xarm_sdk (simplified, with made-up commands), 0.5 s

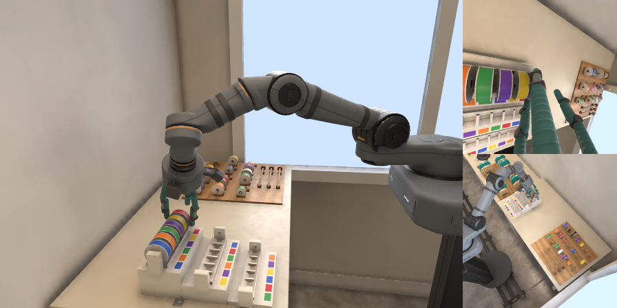R 730 108 116, 22 -38 -90, 80 -46 39, 69. Base. Camera 433 858 556, 19 -93 -32, -98 -19 -3
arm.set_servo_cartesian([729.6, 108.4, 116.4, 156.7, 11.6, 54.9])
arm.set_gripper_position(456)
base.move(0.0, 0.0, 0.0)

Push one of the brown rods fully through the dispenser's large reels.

arm.set_servo_cartesian([729.4, 108.5, 116.6, 156.7, 11.6, 54.9])
arm.set_gripper_position(524)
base.move(0.0, -0.2, 0.0)
